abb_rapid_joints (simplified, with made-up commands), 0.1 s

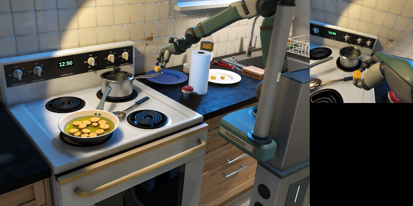R joints -22 4 120 11 41, 539 234 217, 7 46 -89, 99 -16 0, 13, tips 15 27 124, 15 65 125, 7 45 64. Torso joints 657. Base. Camera -722 1067 725, 76 -49 -42, -53 -85 4
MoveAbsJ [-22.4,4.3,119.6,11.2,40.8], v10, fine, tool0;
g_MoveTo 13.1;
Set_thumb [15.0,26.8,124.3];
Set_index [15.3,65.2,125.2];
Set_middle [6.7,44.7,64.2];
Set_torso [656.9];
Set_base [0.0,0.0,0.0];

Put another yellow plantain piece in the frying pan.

MoveAbsJ [-28.5,7.7,116.6,10.6,41.2], v400, fine, tool0;
g_MoveTo 0.0;
Set_thumb [16.1,34.4,122.2];
Set_index [16.2,58.6,123.5];
Set_middle [6.7,44.8,64.1];
Set_base [-0.1,0.0,0.0];
